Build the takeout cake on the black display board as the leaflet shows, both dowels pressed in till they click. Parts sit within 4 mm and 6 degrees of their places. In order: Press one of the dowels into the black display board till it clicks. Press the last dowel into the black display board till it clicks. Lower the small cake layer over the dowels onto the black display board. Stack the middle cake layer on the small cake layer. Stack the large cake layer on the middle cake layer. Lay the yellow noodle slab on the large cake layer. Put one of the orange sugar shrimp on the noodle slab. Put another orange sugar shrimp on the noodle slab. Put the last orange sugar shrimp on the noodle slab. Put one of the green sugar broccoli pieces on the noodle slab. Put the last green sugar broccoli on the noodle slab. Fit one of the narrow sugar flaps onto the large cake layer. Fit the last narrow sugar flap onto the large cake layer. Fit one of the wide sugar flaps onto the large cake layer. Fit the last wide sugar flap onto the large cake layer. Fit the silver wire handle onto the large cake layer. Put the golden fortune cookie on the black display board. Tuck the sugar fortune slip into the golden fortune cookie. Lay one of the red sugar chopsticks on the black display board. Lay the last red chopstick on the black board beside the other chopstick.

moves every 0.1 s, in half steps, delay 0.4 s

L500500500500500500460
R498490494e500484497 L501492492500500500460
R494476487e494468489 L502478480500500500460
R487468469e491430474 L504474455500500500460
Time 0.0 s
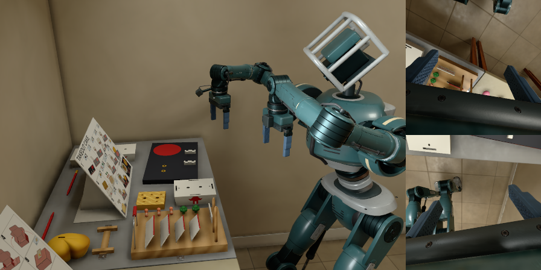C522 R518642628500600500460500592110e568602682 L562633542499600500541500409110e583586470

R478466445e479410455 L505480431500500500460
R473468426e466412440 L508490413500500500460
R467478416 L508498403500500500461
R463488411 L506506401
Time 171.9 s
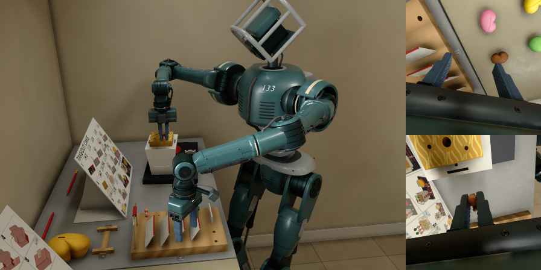C522 R460653617500600499600500504012e463599693 L490672481500600500451500413068e562600496

R501518536502500499500
R500512516
hold
hold
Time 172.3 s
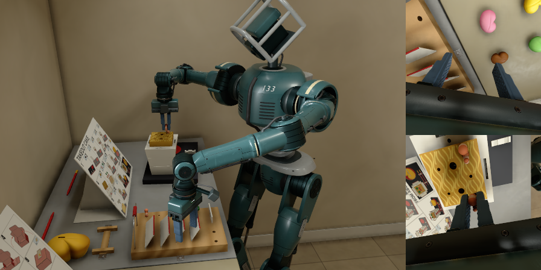C522 R460651638500600499600501502012e480609710 L490672481500600500451500413068e562600496

hold
R500508500
R502516499
R502518499
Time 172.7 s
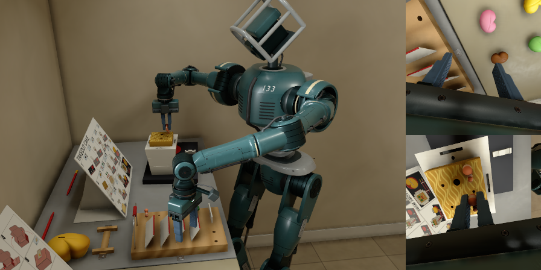C522 R460653643500600500600500502012e485612713 L490672481500600500451500413068e562600496

R500514500
hold
R500502500
hold
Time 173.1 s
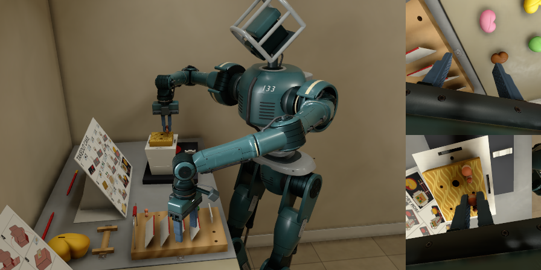C522 R461656643500600500600500502012e485611713 L490672481500600500451500413068e562600496

hold
R500508500
R500516500
R500518500
R499514498500500500509
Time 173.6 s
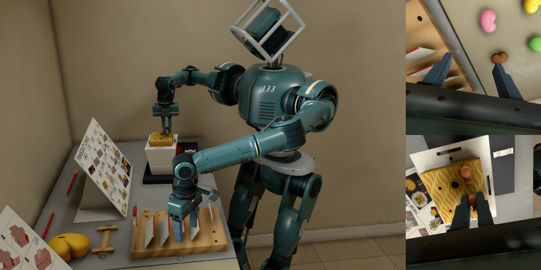C522 R461657643500600500600500502012e486611713 L490672481500600500451500413068e562600496

hold
R500502500
hold
hold
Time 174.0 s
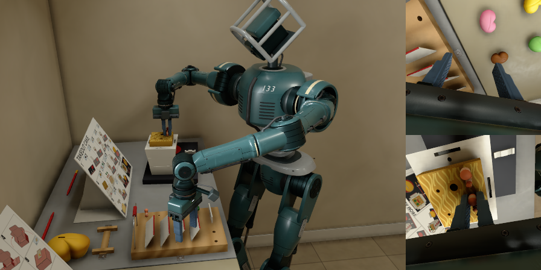C522 R461660643500600500600500502012e486611713 L490672481500600500451500413068e562600496

hold
R500480500
R500460497
R498446478
R493442457
R490466428
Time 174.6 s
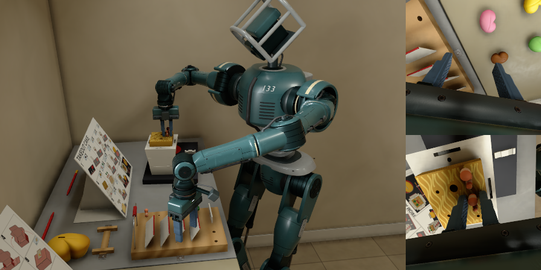C522 R460661643500600500600500502021e486611713 L490672481500600500451500413068e562600496

R489496408
R488516401502498499500
R487524399500496500500e429454411
R488528401
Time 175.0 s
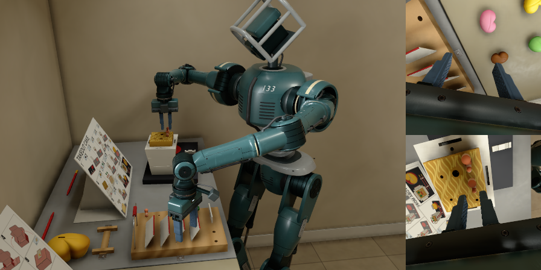C522 R460650638500600500600500502021e479608709 L490672481500600500451500413068e562600496

R485530401498498501500
R485536401
R486536402498496501500
R488538404
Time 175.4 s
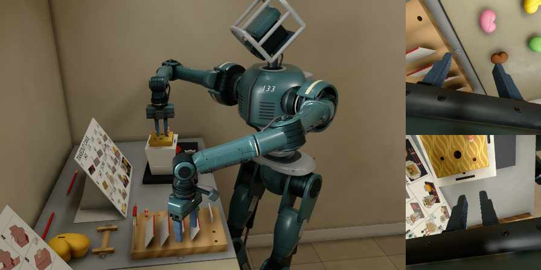C522 R457652617500600501600500504021e462598691 L490672481500600500451500413068e562600496

R486540405498496501500
R486542405e485506401
R486544405497498500500e492512400
R485546406497498500500e499518405
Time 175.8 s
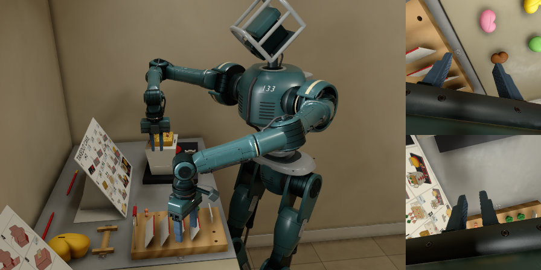C522 R454659595500600501600500506021e452593669 L490672481500600500451500413068e562600496

R484550409498496501500
R486552411
R487556415498498501500
R488558426
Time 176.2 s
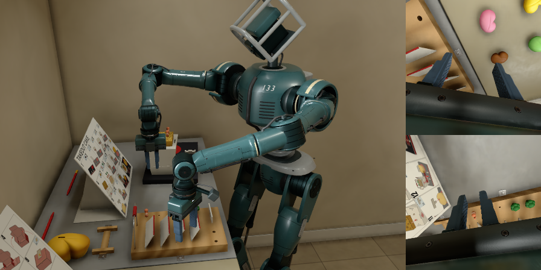C522 R452668574500600501600500508021e448595646 L490672481500600500451500413068e562600496

R490556441498498501500
R491546461
R493532479
R495518494
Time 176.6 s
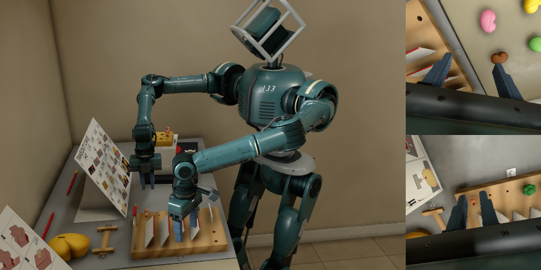C522 R449679554500600501600500509021e451602626 L490672481500600500451500413068e562600496

hold
R498502501500500500500
hold
R500502500
